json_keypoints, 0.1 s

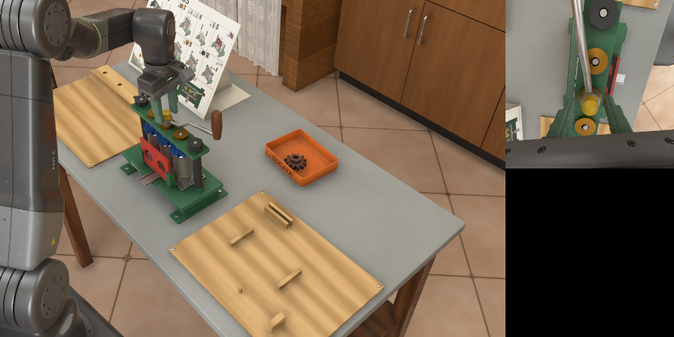R 562 206 216, 0 0 -100, -99 -11 0, 40. Base. Camera -76 -620 994, 55 48 -68, 66 -75 1
{"arm": {"points": [561.9, 206.2, 335.8, 592.0, 209.4, 215.9, 532.4, 202.9, 215.7]}, "base": [0.0, 0.0, 0.000]}

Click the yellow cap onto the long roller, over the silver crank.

{"arm": {"points": [560.9, 206.1, 337.8, 591.2, 209.4, 217.9, 531.6, 202.8, 217.7]}}
